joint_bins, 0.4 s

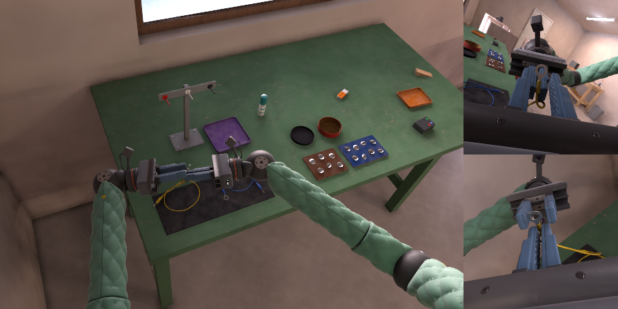R joints 24 27 -28 91 102 -44 132, 850 -85 176, 40 91 -13, 85 -42 -32, 5. L joints 43 7 -34 52 -53 92 -73, 863 -71 194, -38 -91 19, -85 42 32, 24. Torso joints 855. Camera 281 223 1100, 49 -39 -78, -53 -84 9

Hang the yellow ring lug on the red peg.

128 128 128 128 128 128 128 0 129 128 128 125 128 130 127 56 128
